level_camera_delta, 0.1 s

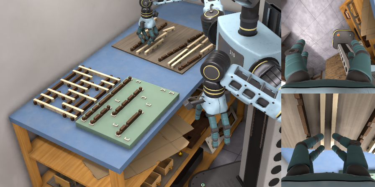R -21 1043 1850, -1 100 -1, 81 0 -58, 20, tips 18 -18 131, 19 18 131, -19 18 131, -19 -18 131. L 166 825 913, 0 100 0, -30 0 96, 112, tips 19 65 131, 19 -65 131, -19 -65 131, -19 65 131. Base. Camera 1911, -3 60 80, 100 6 0

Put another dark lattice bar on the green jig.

R509501575501500500499t500501500i500500500m500500500r500500500 L500500500i500500500m500500500r500500500 B500500500
